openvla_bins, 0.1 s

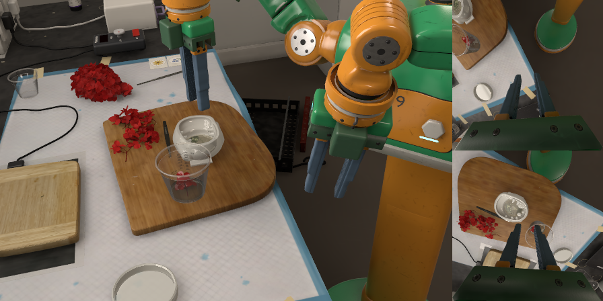R -45 -85 789, 6 80 59, 51 48 -71, 26. L 125 43 621, -6 65 76, 98 18 -8, 26. Camera 551, -6 -80 -59

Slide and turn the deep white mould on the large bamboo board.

129 131 132 131 138 135 84 127 126 134 134 116 121 82
